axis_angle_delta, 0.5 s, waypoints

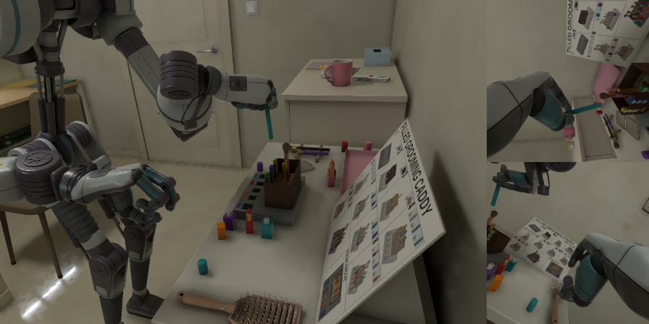R 529 -341 162, 67 6 -74, 74 7 67, 12, tips 24 36 133, 26 81 135, 9 54 93. L 640 14 282, 9 84 -53, -98 -1 -19, 0, tips 22 -45 153, 24 -71 155, 9 -56 78. Base. Camera 864 -794 528, -31 84 -44, 95 31 -7

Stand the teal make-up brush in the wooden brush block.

right position: -0.1 -0.1 -0.1; rotation: 0.66 -0.33 0.68 0.1; gripper: 1.1; thumb: 0.0 0.0 0.0; index: 0.0 -0.1 0.0; middle: 0.0 0.0 0.0
left position: 4.7 -4.8 -4.5; rotation: 0.60 0.49 -0.63 14.7; thumb: 0.2 -0.9 -0.3; index: 0.2 0.8 -0.3; middle: 0.0 0.0 0.0
base: 0.1 0.1 0.0
